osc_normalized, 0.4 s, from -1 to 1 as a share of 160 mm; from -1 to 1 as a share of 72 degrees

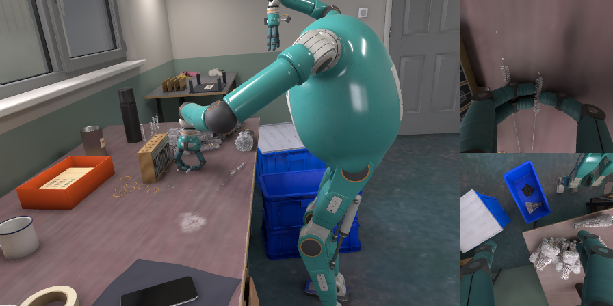R 298 -451 1141, 0 0 -100, 0 100 0, 126, tips 0 -75 146, 12 74 147, -12 74 147. L 505 203 749, 13 0 -99, -99 -10 -13, 6, tips 0 13 128, 12 -9 130, -12 -10 130. Base. Camera -89 1319 1273, 33 -88 -35, -94 -32 -8

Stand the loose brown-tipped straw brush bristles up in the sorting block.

[0.000, 0.000, 0.000, 0.000, 0.000, 0.000, -1.00, 0.000, 0.000, 0.000, 0.000, 0.000, 0.000, 0.000, 0.000, 0.000, 0.000, -0.002, 0.061, 0.000, 0.000, 0.000, 1.00, 0.000, -0.010, -0.004, 0.000, 0.016, -0.001, 0.000, 0.018, -0.006, 0.000, 0.000, 0.000]
